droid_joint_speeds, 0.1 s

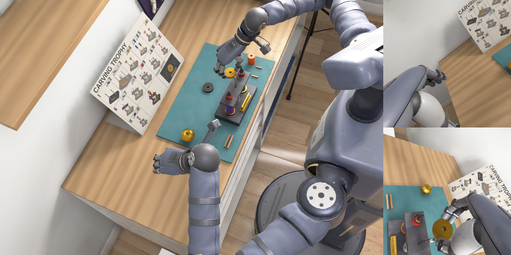R joints 60 63 -57 122 76 -65 8, 472 -189 1053, 1 0 -100, 68 73 1, 33, tips 15 23 124, 24 71 125, 6 71 125, -10 43 56, -22 42 51. L joints 80 66 -57 133 69 -94 62, 449 241 1162, 0 0 -100, -100 -1 0, 96, tips 15 12 123, 21 -106 124, 4 -106 125, -13 -107 122, -28 -104 102. Torso joints 762. Base. Camera 152 502 2114, 30 -36 -88, -90 -41 -13

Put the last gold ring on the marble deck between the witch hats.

[-0.08, 0.17, 0.02, 0.11, 0.05, 0.09, -0.04, 0.81, 0.000, 0.000, 0.000, 0.000, 0.000, 0.000, 0.000, 0.000, 0.000, 0.000, 0.000, 0.000, 0.000, 0.000, 0.000, 0.00, 0.00, 0.00, 0.00, 0.00, 0.00, 0.01, 0.00, 0.000, 0.000, 0.000, 0.000, 0.000, 0.000, 0.000, 0.000, 0.000, 0.000, 0.000, 0.000, 0.000, 0.000, 0.000, 0.000, 0.000, 0.000, 0.00]
